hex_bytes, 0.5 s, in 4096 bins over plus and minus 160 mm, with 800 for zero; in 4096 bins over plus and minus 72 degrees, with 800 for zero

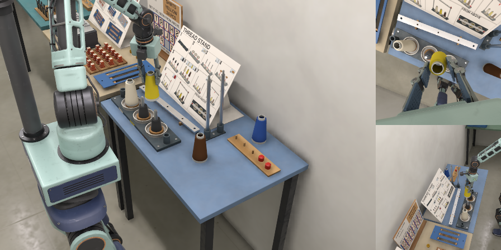R -144 921 1474, 6 99 16, 95 -1 -31, 44. Base. Camera 1151, 0 62 79, 100 0 0

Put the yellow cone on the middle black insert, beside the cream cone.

8AE5C983E800800800C06800800800
